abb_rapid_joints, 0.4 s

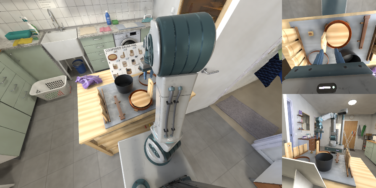R joints -20 8 -34 111 6 62 -23, 463 -80 1114, 1 1 -100, -11 99 1, 36. Torso joints 542. Base. Head -18 51. Camera -4 126 1548, 60 -20 -78, -31 -95 0
MoveAbsJ [-19.8,7.8,-34.2,111.1,5.7,61.9,-23.3], vmax, fine, tool0;
g_MoveTo 35.9;
Set_torso [542.4];
Set_base [0.0,0.0,0.0];
Set_head [-18.1,50.9];

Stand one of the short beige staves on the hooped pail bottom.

MoveAbsJ [-27.3,10.7,-28.2,109.4,6.4,61.0,-9.6], vmax, fine, tool0;
Set_base [0.1,0.0,0.0];
